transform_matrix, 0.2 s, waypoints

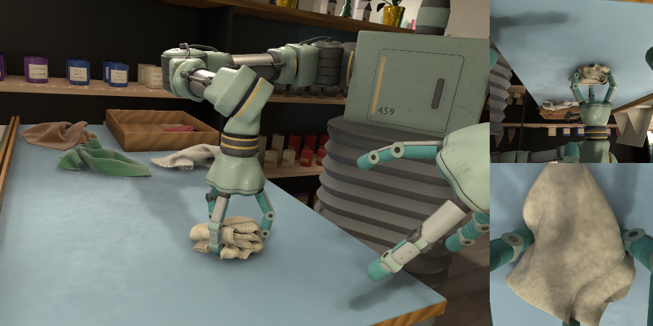R 492 -191 16, -1 0 -100, 40 92 0, 74, tips 0 -48 147, 39 22 147, -37 21 147. L 556 67 152, -30 -57 -77, 94 -6 -32, 142, tips 0 82 147, 71 -41 147, -71 -41 147. Base. Camera 996 91 320, -85 -45 -28, -50 86 10
right matrix: -0.916 0.402 -0.005 0.492 0.402 0.916 0.002 -0.191 0.006 0.000 -1.000 0.016; gripper: 0.074; thumb: 0.000 -0.048 0.147; index: 0.039 0.022 0.147; middle: -0.037 0.021 0.147
left matrix: -0.134 0.945 -0.299 0.556 0.822 -0.063 -0.566 0.067 -0.554 -0.322 -0.768 0.152; gripper: 0.142; thumb: 0.000 0.082 0.147; index: 0.071 -0.041 0.147; middle: -0.071 -0.041 0.147
base: 0.000 0.000 0.000

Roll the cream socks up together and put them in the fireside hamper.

right matrix: -0.917 0.399 0.004 0.492 0.399 0.917 -0.008 -0.191 -0.007 -0.006 -1.000 0.016; gripper: 0.061; thumb: 0.000 -0.038 0.147; index: 0.035 0.020 0.147; middle: -0.033 0.019 0.147
left matrix: -0.134 0.945 -0.299 0.556 0.822 -0.063 -0.567 0.067 -0.554 -0.322 -0.768 0.152
